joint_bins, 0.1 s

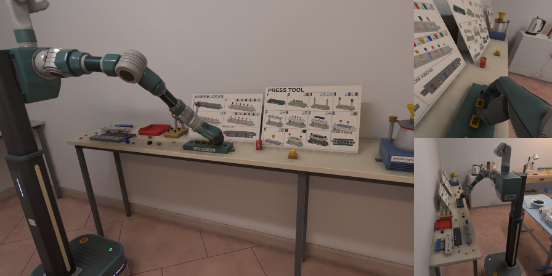R joints 59 84 -108 73 -156 28 -26, 413 -697 41, 49 -1 -87, -3 -100 -1, 7, tips 16 33 124, 16 65 124, 7 45 63, -10 43 56, -22 42 51. Torso joints 772. Base. Camera -666 -1185 457, 85 43 -31, 42 -90 -8

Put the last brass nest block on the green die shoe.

128 128 128 128 128 128 128 0 128 126 128 128 130 128 128 128 128 128 128 128 128 128 128 128 128 128 128
